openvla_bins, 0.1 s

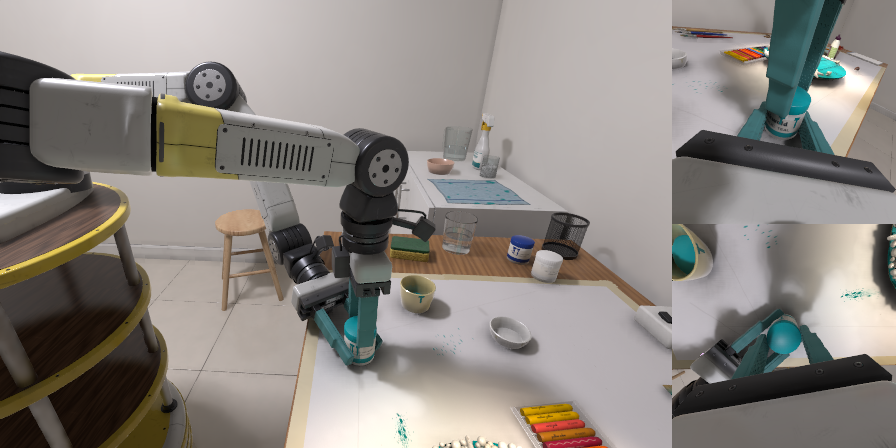R 39 159 524, -1 91 42, 16 41 -90, 51. L 41 201 539, 52 61 -60, -84 23 -50, 46. Camera 1178, 2 -91 -42

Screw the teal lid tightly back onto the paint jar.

128 128 128 128 140 134 95 128 128 128 128 128 128 87
